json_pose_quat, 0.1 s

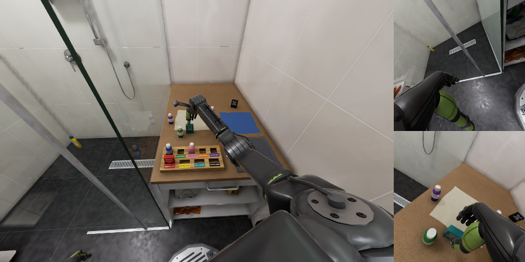R 701 -286 916, 6 16 -99, 92 -38 0, 45, tips 15 17 125, 22 77 125, 4 77 125, -13 77 122, -28 79 110. L 281 321 723, -17 0 -98, -98 0 17, 96, tips 15 12 123, 21 -106 124, 4 -106 125, -13 -107 122, -28 -104 102. Base. Head -27 42. Camera 97 -37 1422, 66 -34 -67, -45 -89 0
{"right": {"position": [0.701, -0.286, 0.916], "rotation": [0.048, -0.829, -0.552, -0.069], "gripper": 0.045, "thumb": [0.015, 0.017, 0.125], "index": [0.022, 0.077, 0.125], "middle": [0.004, 0.077, 0.125], "ring": [-0.013, 0.077, 0.122], "little": [-0.028, 0.079, 0.110]}, "left": {"position": [0.281, 0.321, 0.723], "rotation": [0.060, 0.704, -0.705, -0.063], "gripper": 0.096, "thumb": [0.015, 0.012, 0.123], "index": [0.021, -0.106, 0.124], "middle": [0.004, -0.106, 0.125], "ring": [-0.013, -0.107, 0.122], "little": [-0.028, -0.104, 0.102]}, "base": [0.000, 0.000, 0.000], "head": [-0.471, 0.732]}

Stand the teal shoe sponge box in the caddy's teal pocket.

{"right": {"position": [0.701, -0.286, 0.911], "thumb": [0.016, 0.017, 0.125], "index": [0.022, 0.076, 0.125], "middle": [0.004, 0.077, 0.126], "little": [-0.027, 0.079, 0.110]}, "head": [-0.474, 0.730]}
